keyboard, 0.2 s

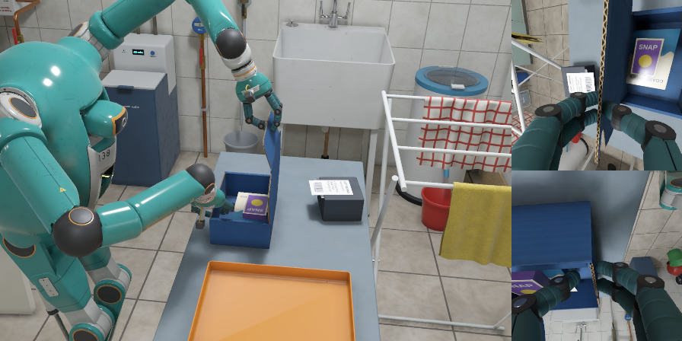R -99 826 1182, 7 78 62, -99 -1 12, 18, tips 0 -28 145, 12 7 146, -12 6 146. L 53 623 1270, 45 89 -6, -88 45 11, 0, tips 0 13 144, 12 -2 145, -12 -2 144. Base. Camera 902, 1 51 86, 100 -2 0

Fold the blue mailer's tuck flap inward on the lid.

R> x18 thumb 0 16 -6 index 0 -11 -6 middle 0 -11 -7
